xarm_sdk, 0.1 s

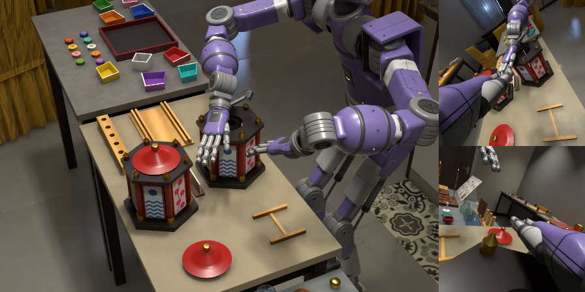R 526 106 93, 4 37 -93, 69 66 29, 29, tips 55 104 75, 26 143 97, 4 153 102, -17 144 98. L 472 377 222, 0 0 -100, -35 94 0, 29, tips 56 -104 74, 27 -143 97, 4 -153 102, -17 -144 98. Base. Camera 1097 1449 1270, -30 -73 -61, -92 40 -2
right.set_servo_cartesian([526.3, 106.2, 93.2, 162.8, -13.2, 137.9])
right.set_gripper_position(260)
right.move_thumb(55.4, 103.8, 74.8)
right.move_index(26.2, 143.1, 96.6)
right.move_middle(4.0, 153.3, 101.6)
right.move_ring(-17.4, 144.4, 97.6)
left.set_servo_cartesian([472.4, 376.8, 222.1, -179.9, -0.1, -159.8])
left.set_gripper_position(260)
left.move_thumb(55.7, -103.7, 74.4)
left.move_index(26.5, -143.1, 97.0)
left.move_middle(4.5, -152.9, 102.2)
left.move_ring(-17.3, -144.5, 97.7)
base.move(0.0, 0.0, 0.0)

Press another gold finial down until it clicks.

right.set_servo_cartesian([500.1, 118.5, 119.0, 162.0, -11.8, 141.8])
right.move_thumb(55.2, 103.9, 74.6)
right.move_index(26.3, 143.1, 96.5)
right.move_middle(3.8, 153.0, 101.5)
right.move_ring(-17.3, 144.0, 97.8)
left.set_servo_cartesian([472.0, 376.8, 222.6, -179.9, -0.1, -159.8])
left.move_thumb(55.6, -103.8, 75.3)
